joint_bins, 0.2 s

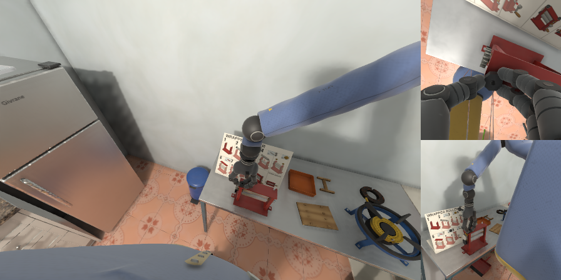R joints 109 10 -126 125 -55 0 -91, 529 20 211, -2 -3 -100, 34 -94 2, 17, tips 0 -19 175, 15 20 177, -15 20 177. Torso joints 879. Camera 133 28 878, 66 28 -70, 38 -92 0

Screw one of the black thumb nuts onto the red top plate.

123 133 134 128 121 126 202 3 128 128 128 128 128 128 128 128 128 128
